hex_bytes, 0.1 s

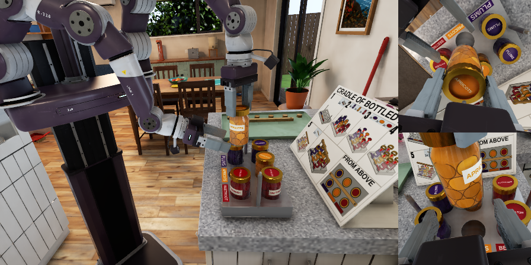R 55 304 579, 92 38 3, 3 0 -100, 80. L 100 207 578, 0 100 0, 78 0 63, 56. Base. Camera 480, -3 43 90, 100 6 0

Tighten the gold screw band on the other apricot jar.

8418018A48008008002EA80080080080080080085B800800800
